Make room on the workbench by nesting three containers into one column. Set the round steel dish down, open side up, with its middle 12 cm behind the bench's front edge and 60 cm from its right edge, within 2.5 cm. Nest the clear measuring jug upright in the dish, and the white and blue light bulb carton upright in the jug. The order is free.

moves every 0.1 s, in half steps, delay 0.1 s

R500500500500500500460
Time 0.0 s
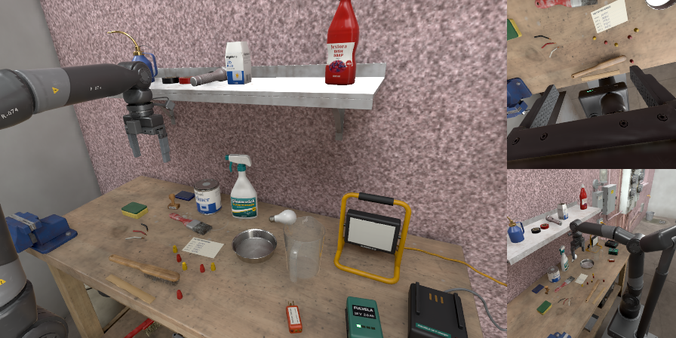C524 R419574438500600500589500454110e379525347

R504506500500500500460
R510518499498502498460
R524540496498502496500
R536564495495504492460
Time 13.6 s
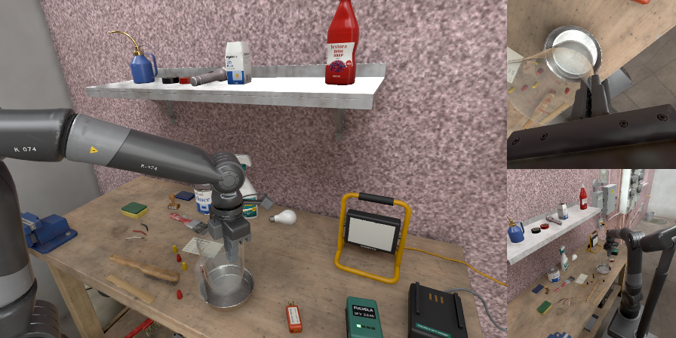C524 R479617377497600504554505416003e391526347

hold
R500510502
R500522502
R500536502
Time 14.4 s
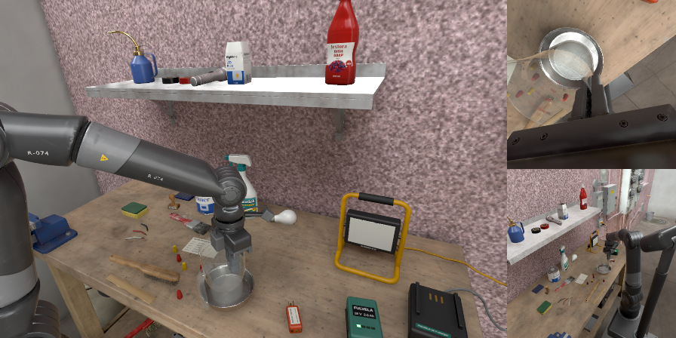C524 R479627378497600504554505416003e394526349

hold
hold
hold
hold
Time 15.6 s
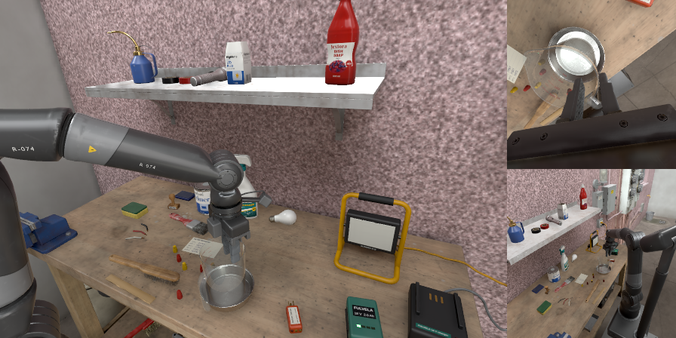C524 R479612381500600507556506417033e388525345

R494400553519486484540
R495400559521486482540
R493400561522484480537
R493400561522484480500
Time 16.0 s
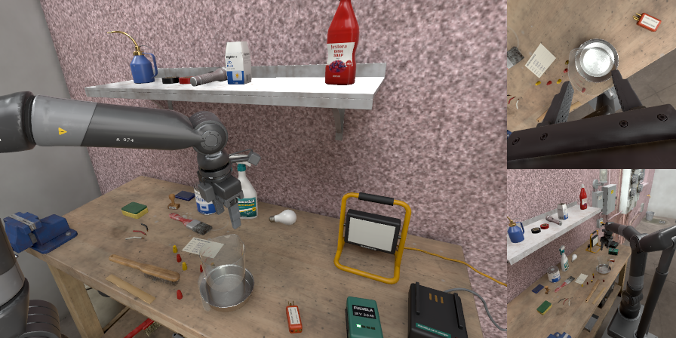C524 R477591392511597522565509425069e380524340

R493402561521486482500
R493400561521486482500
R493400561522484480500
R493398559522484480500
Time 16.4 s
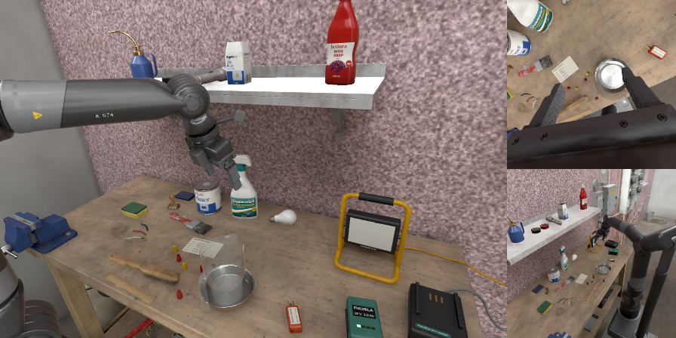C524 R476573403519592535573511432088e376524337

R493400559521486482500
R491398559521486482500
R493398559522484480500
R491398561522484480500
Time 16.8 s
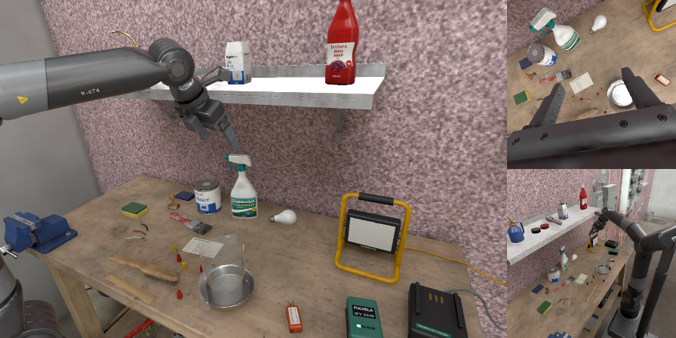C524 R474553415526582550581510442088e375524336

R491398561522484480500
R491400561520486480500
R493402563521486482500
R498406570521486482500
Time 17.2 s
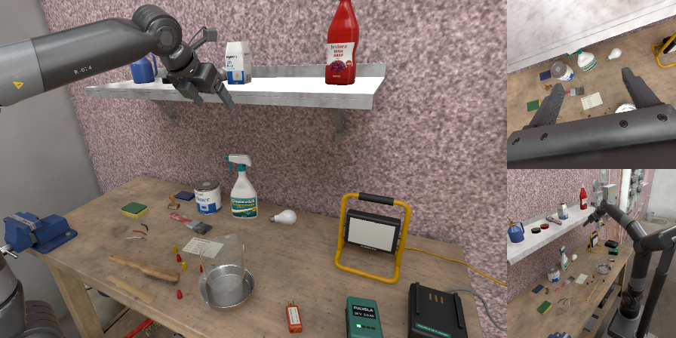C524 R472529429531568566588505453088e377524338

R505414578519486484500
R509424586517488485500
R520442595515492489500
R527456600511494491500
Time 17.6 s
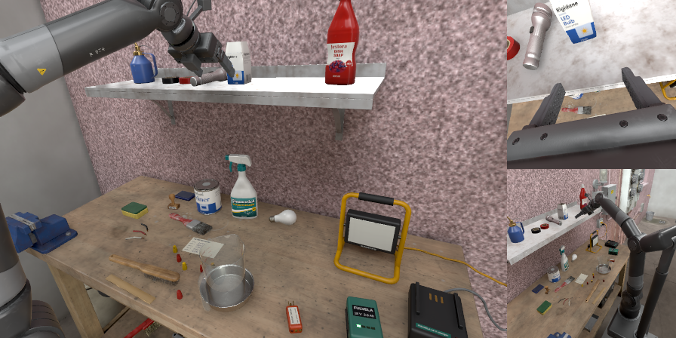C524 R474513446532556576592501461088e385525347

R531476600508496495500
R530488590504498496500
R526498566
R520502542502500500500
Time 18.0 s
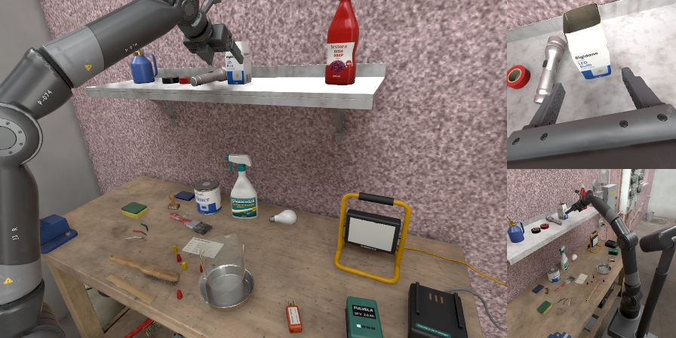C524 R479510463532554578593500463088e394527358

R509500517
hold
R500498500
R500500500
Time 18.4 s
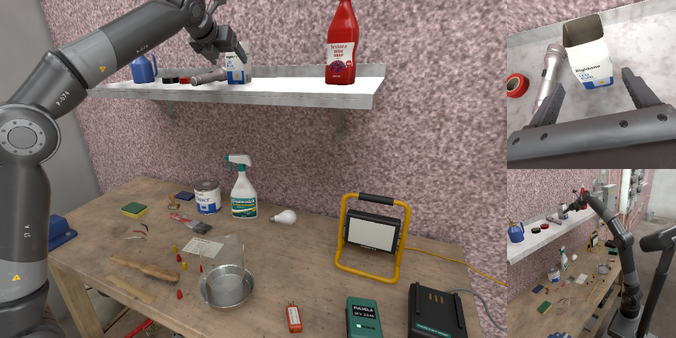C524 R481510466531553579593500463088e398529363

R500500502
R506500505
R513500515500500500492
R521502530
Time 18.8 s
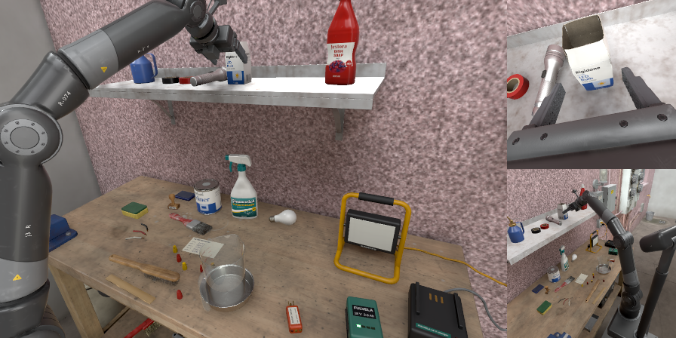C524 R482510468531553579593500463088e399530364

R526502544
R526504552
R524502550
R516502541
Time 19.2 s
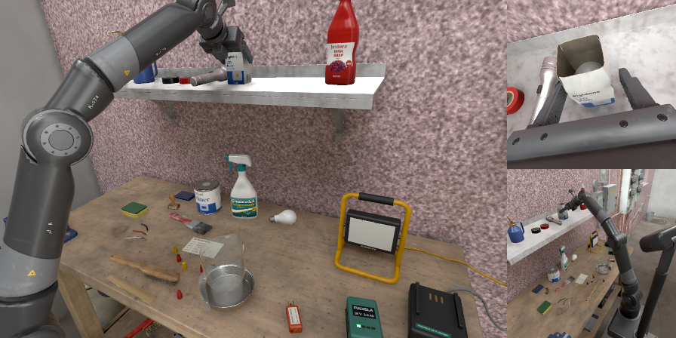C524 R486511476531553579593500463080e406534372

R512502527
R505500514
hold
hold
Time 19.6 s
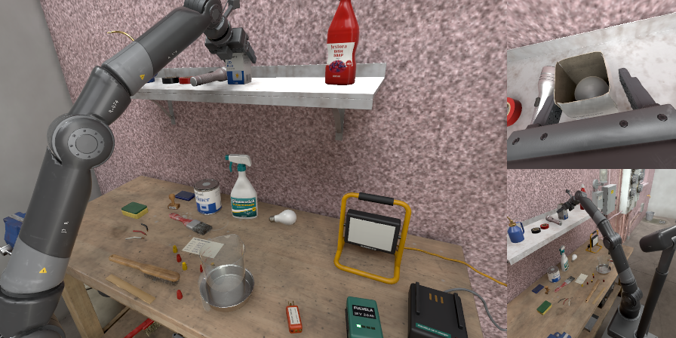C524 R489511481531553579593500463080e412538379

hold
hold
R498498500500500500480
hold
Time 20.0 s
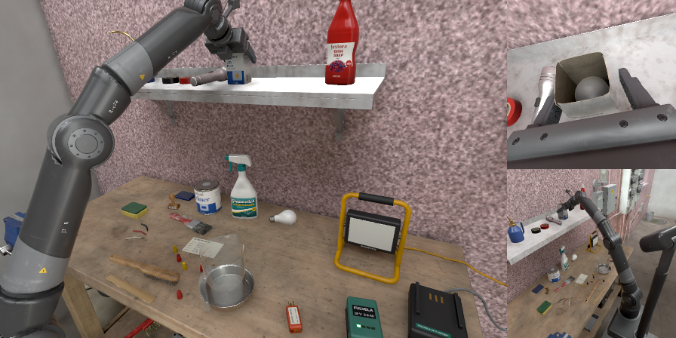C524 R488511481531553579593500463080e411538379

R500500500
hold
hold
hold
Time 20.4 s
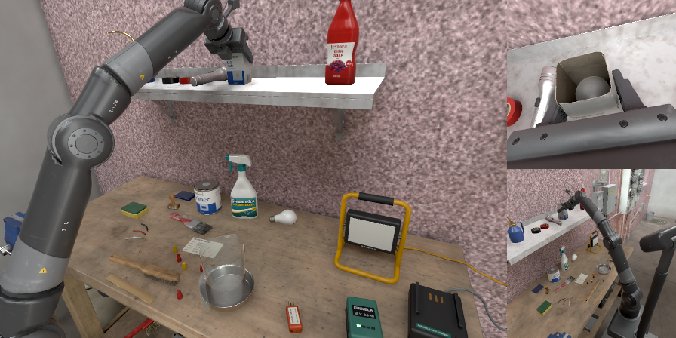C524 R488511481531553579593500463061e411538379

hold
hold
R497488492
R494476482
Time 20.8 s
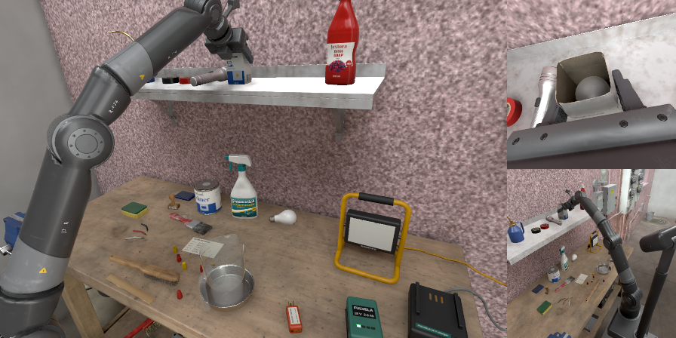C524 R488510481531553579593500463061e412538379

R490468457
R488472433500498500500
R484476407
R487490395500498500500
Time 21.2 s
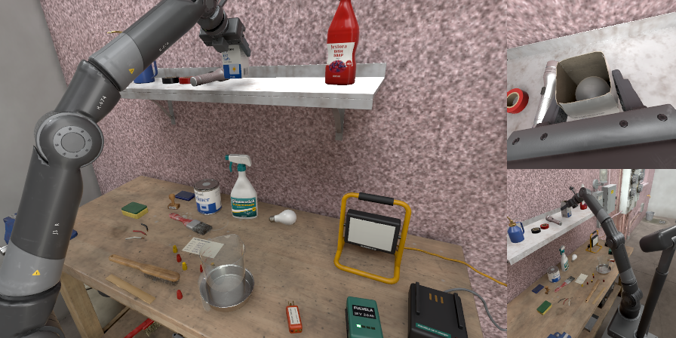C524 R486505469531553579593500464061e407534370

R484494387500498500500
R486498387498498500500
R486498387498498500500
R488500387498498500500
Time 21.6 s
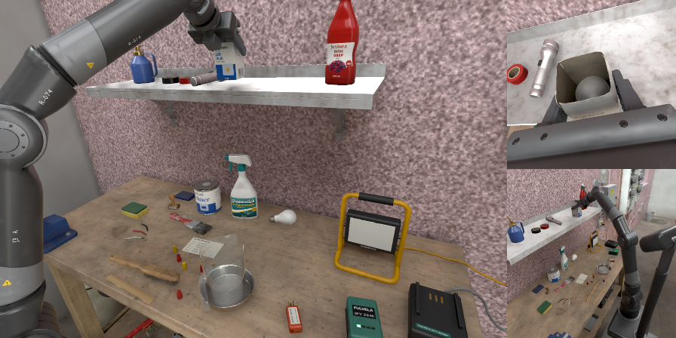C524 R484504448530553580594500465061e397528357

R493510388
R497526396500496500500
R511552413500496500500
R525576436498496500500
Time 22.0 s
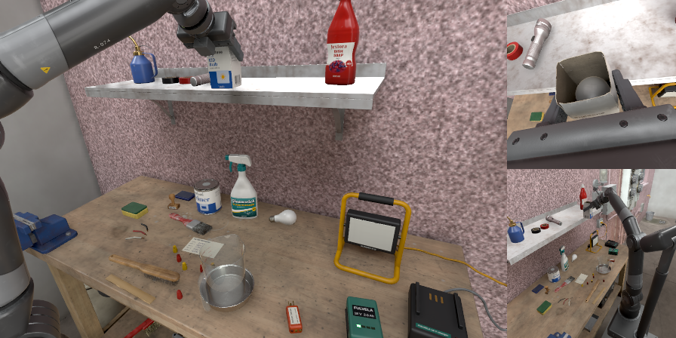C524 R483508426528552580594500467061e387525345

R535594461498496500500
R539602481
R541606490500498500500
R542606492500496500500
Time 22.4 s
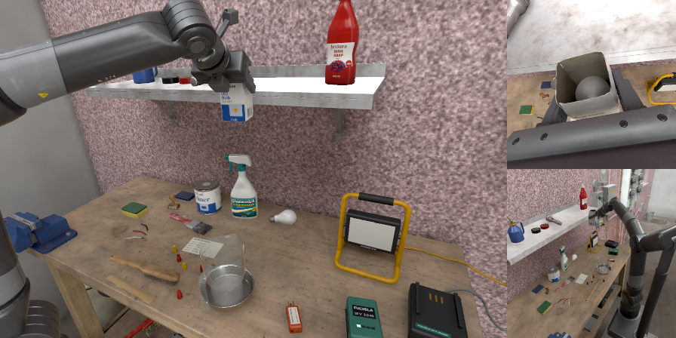C524 R491530419527553581595500469061e383525342

R542606492
R542604492
R540604493500498500500
R540606493500496502500
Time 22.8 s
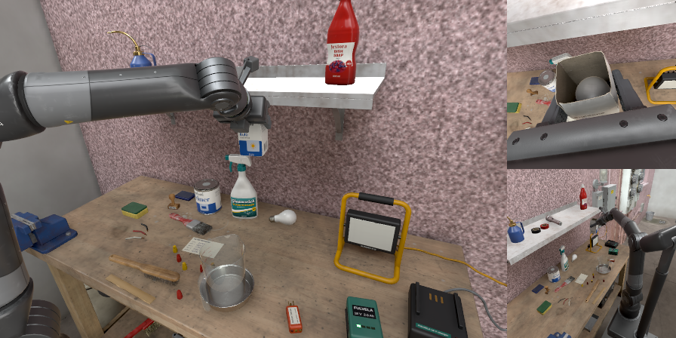C524 R498549417525553581596499470061e387525343

R542606492
R542604492498496500500
R540606495
R538608497500498500500
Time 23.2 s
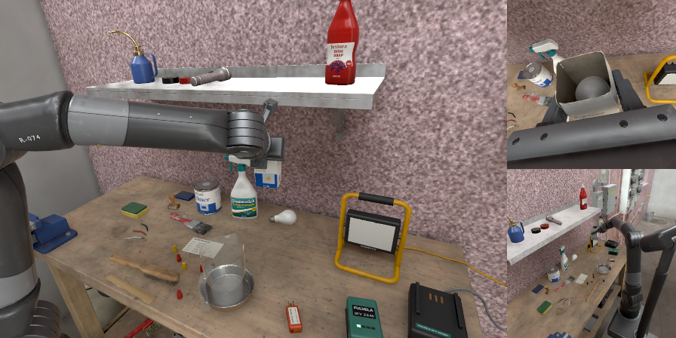C524 R508574416522553582596500474061e398527348

R534608501500498500500
R531608507500498500500
R525608512
R521608514
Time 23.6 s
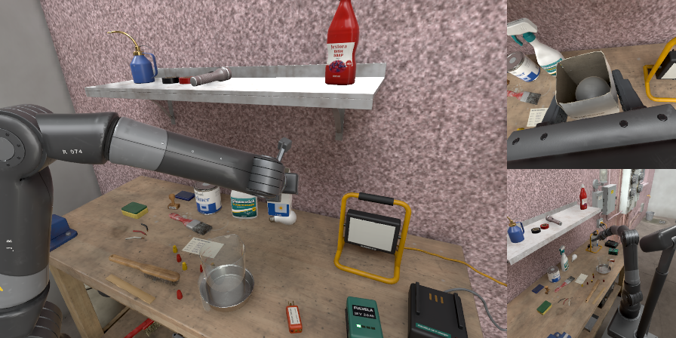C524 R514596417521553582597500475061e409530353

R518610519500500500500
R516610525
R514610525
R510606521
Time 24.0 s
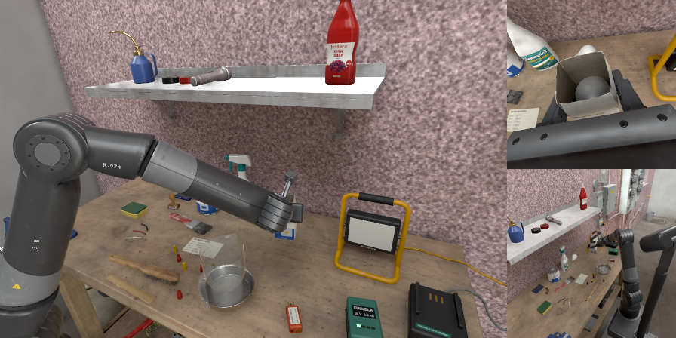C524 R517616421521553582597500475061e417534357

R507600515
R505588508
R502566504
R500542502502500500500
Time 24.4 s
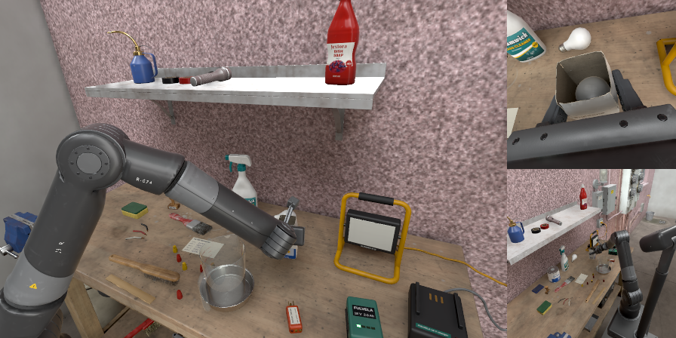C524 R518635424521553582597500475061e428541362

R500520500
R500506498500500500500
hold
R500498500
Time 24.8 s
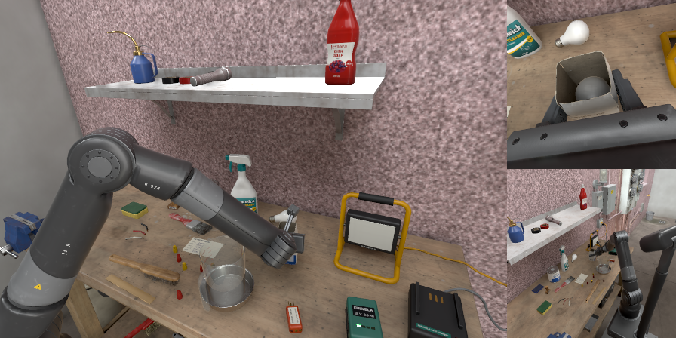C524 R518639424521553582597500475061e431543363

hold
hold
R500508500
R500516500
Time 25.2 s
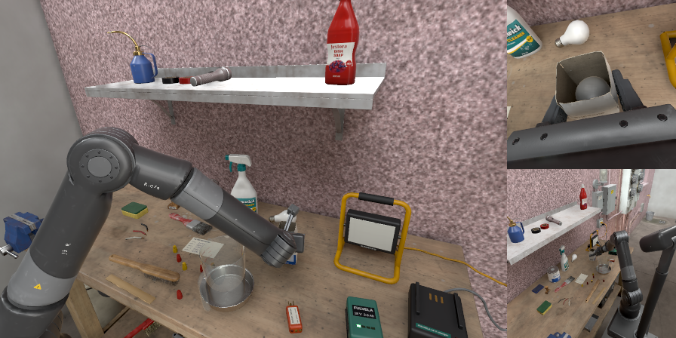C524 R518640424521553582597500475061e431543363

R500522500
R500518500
R500510500
hold
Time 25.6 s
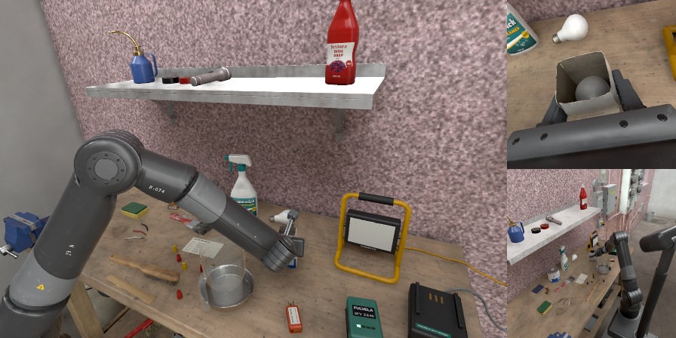C524 R518643424521553582597500475061e433545364

R500500500
hold
hold
R500502500
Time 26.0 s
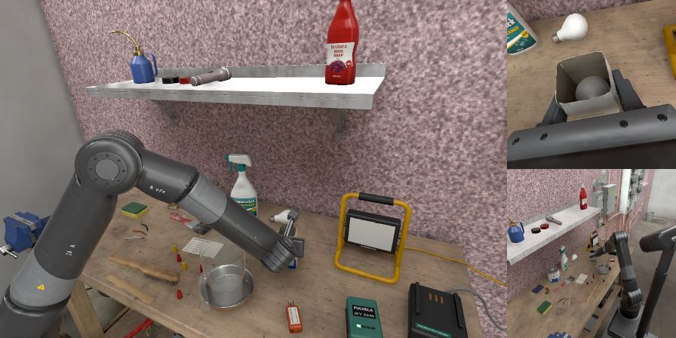C524 R518644424521553582597500475061e433545364

R500504500
hold
hold
R500500500
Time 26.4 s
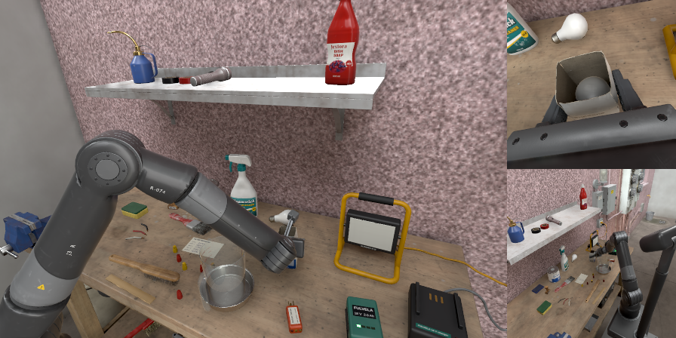C524 R518644424521553582597500475061e434545364

hold
hold
hold
R500500500500500500515
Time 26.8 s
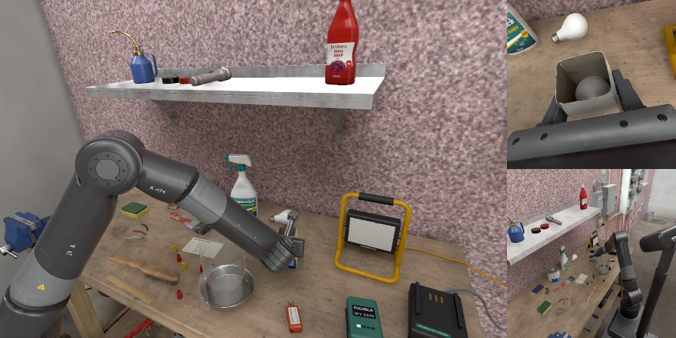C524 R518644424521553582597500475061e434545364

hold
hold
hold
hold
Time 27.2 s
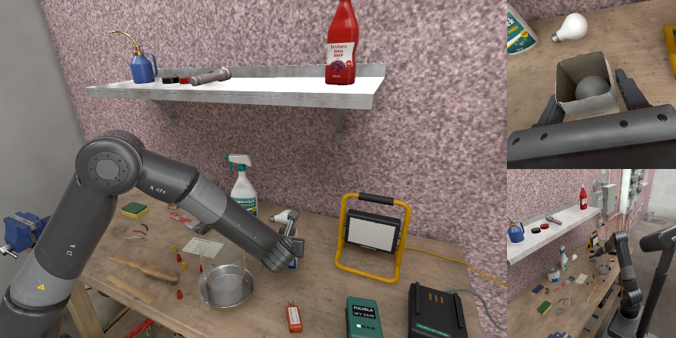C524 R518644424521553582597500475076e434545364

hold
hold
R500500498494500501500
R500502498488500503500
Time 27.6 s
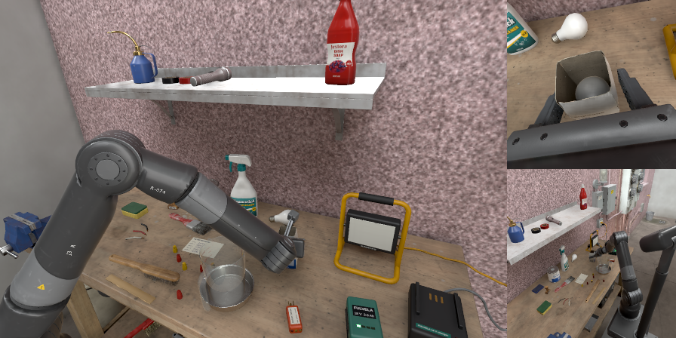C524 R518644424521553582597500475076e434545364

R498500498478500506500
R498500498471500509500
R498498498465500509500
R500498496461500511500
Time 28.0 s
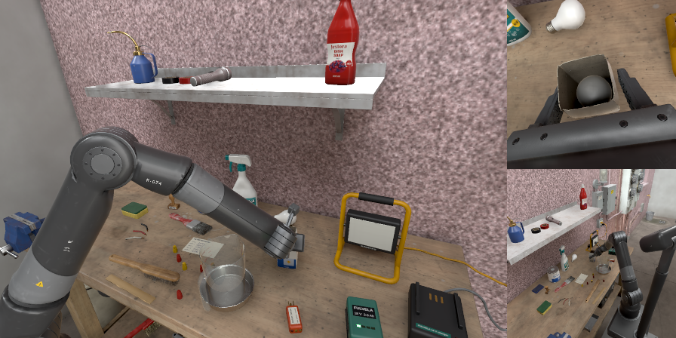C524 R518644423518569570597500475076e429543367

R499498494461500509500
R499498494461500509500
R498498494461500509500
R498498494461500511500
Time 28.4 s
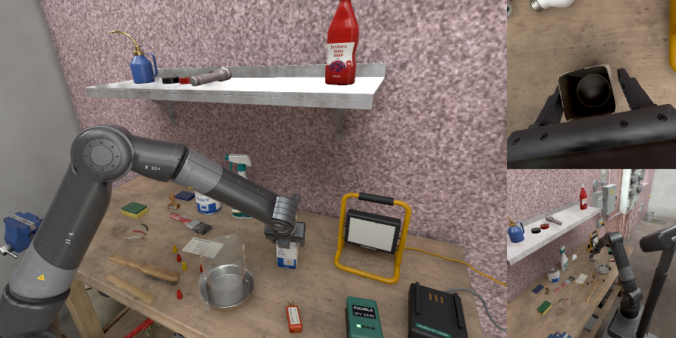C524 R518643422513585551597500475076e426543373

R497498492461502511500
R497496492461502509500
R497496492461500509500
R499496492463500509500
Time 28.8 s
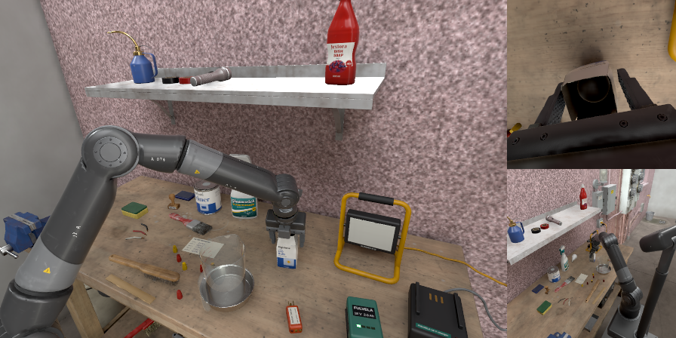C524 R517642421506597523597500475076e424548385

R499498492465500509500
R498496494471500509500
R498496496478500506500
R500498498486500503500
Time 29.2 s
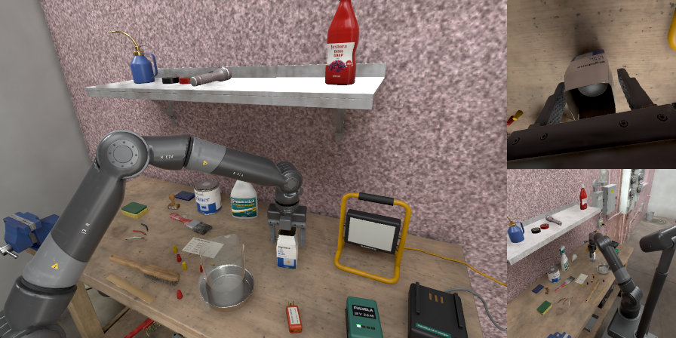C524 R517642419501600504597500475076e425552391

hold
hold
hold
R498500500500500500484
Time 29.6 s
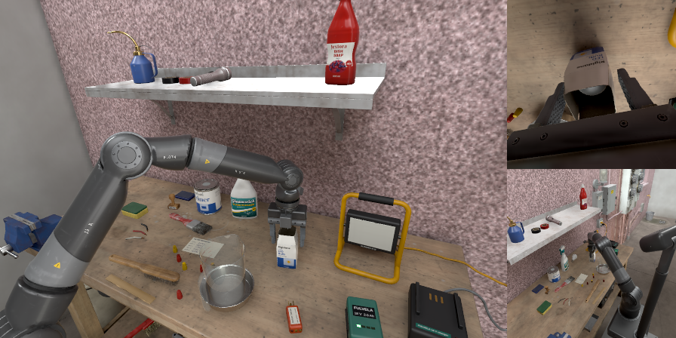C524 R517642419500600500597500475076e425554393

hold
hold
hold
hold
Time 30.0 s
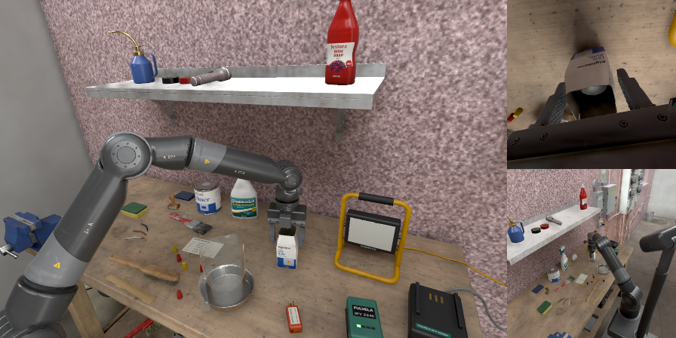C524 R517642419500600500597500475070e425554394

hold
R500498500500500500497
hold
hold
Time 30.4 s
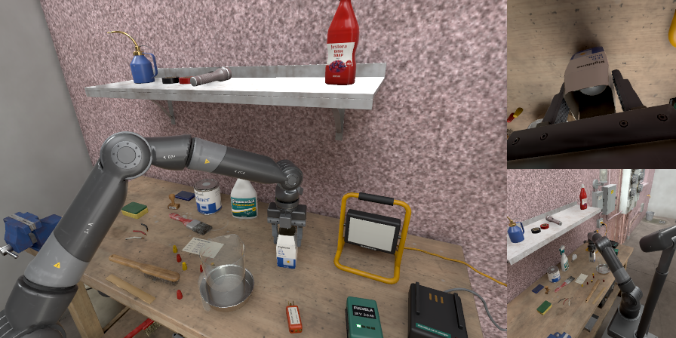C524 R517642419500600500597500475061e425553394

R500500500500500500496
R500500500500500500509
R500496500500500500490
R500484500
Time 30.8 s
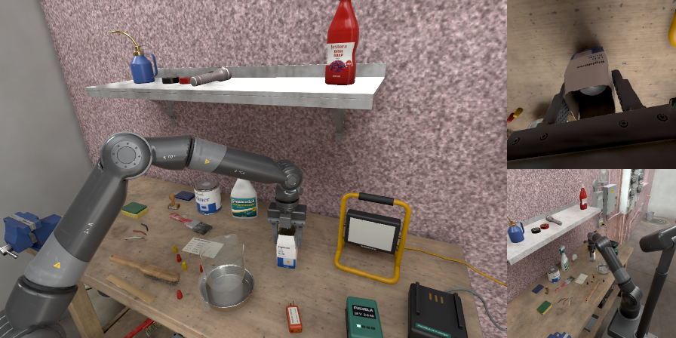C524 R517642419500600500597500475060e425554394

R500462496
R495436490
R488416481e476472480
R486426479e476474482
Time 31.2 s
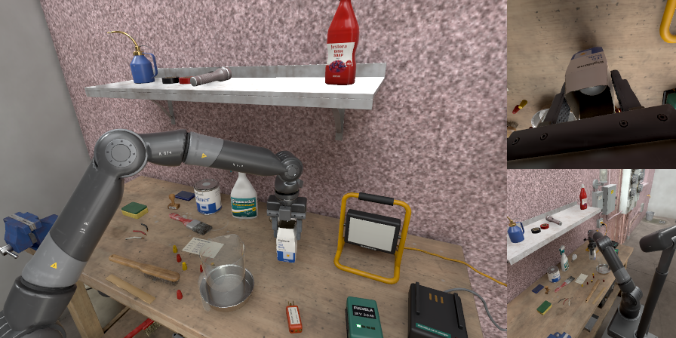C524 R516630417500600500597499475057e422550390

R491462487
R498492496500500502503
hold
R500500500500500500500
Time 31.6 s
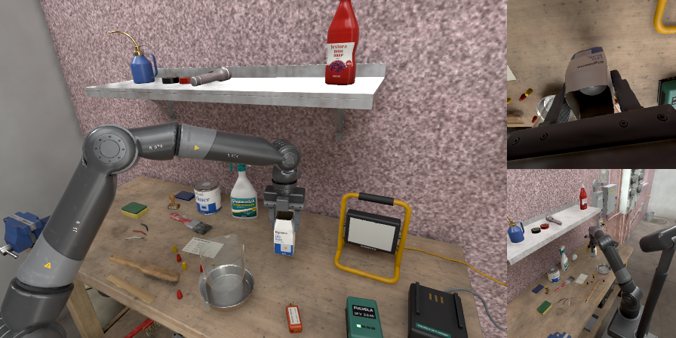C524 R515625416500600500597500475057e421548389

hold
hold
hold
R500500500500500500518
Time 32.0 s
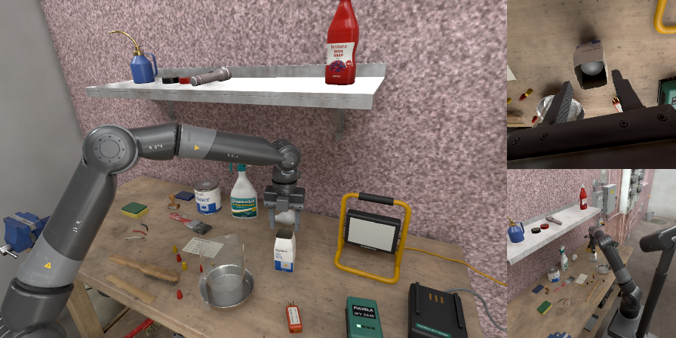C524 R515626416500600500597500475060e421548389

hold
hold
hold
hold
